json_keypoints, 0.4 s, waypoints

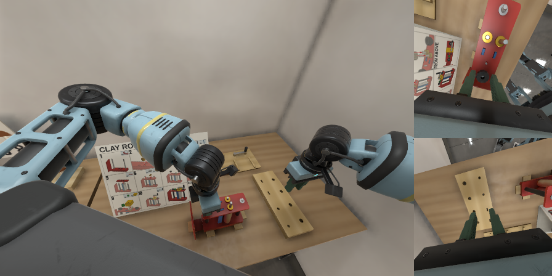R 463 -179 181, 0 1 -100, -51 86 1, 28. L 318 88 164, 1 -1 -100, -83 -55 0, 34. Base. Camera 135 26 617, 72 24 -65, 31 -95 0
{"right": {"points": [462.9, -179.8, 300.6, 475.8, -199.5, 180.5, 451.2, -157.8, 180.7]}, "left": {"points": [317.2, 89.1, 283.6, 296.0, 72.9, 163.6, 340.6, 102.5, 163.6]}, "base": [0.0, 0.0, 0.000]}

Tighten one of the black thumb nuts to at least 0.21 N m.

{"right": {"points": [462.9, -179.9, 301.0, 475.8, -199.6, 180.9, 451.2, -157.9, 181.2]}, "left": {"points": [316.7, 88.7, 283.8, 313.9, 61.3, 164.0, 322.1, 114.1, 163.6]}}
